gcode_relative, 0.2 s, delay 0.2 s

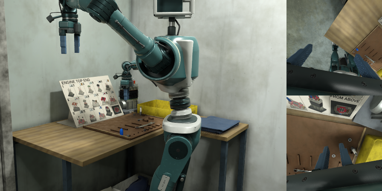R 379 -433 959, 0 0 -100, -2 -100 0, 26. L 430 231 1283, 0 0 -100, 0 -100 0, 110. Base. Camera -190 1443 1330, 23 -96 -18, -97 -24 2

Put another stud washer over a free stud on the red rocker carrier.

T1 G91 G1 X-0.3 Y1.2 Z-15.9 A-0.1 B0.2 C-1.9 S26.3
